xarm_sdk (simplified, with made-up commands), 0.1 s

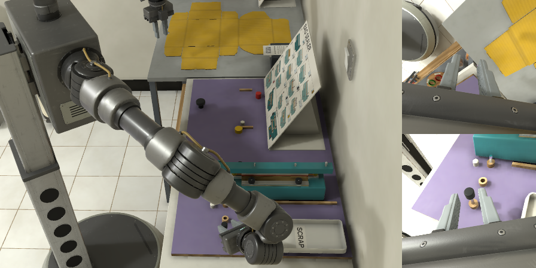R 282 -572 883, 2 85 -53, 100 -3 0, 31. L 510 340 985, 0 0 -100, 99 11 0, 28. Base. Camera -142 -1332 1973, 33 69 -65, 88 -47 -6
right.set_servo_cartesian([282.1, -572.3, 883.2, -179.9, -58.2, 88.4])
right.set_gripper_position(236)
left.set_servo_cartesian([510.3, 340.4, 984.6, 179.9, -0.1, 96.5])
left.set_gripper_position(219)
base.move(0.0, 0.0, 0.0)

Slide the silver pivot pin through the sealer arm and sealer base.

right.set_servo_cartesian([282.0, -557.5, 874.0, -180.0, -58.1, 88.4])
left.set_servo_cartesian([510.0, 340.6, 984.7, 179.9, -0.1, 96.5])
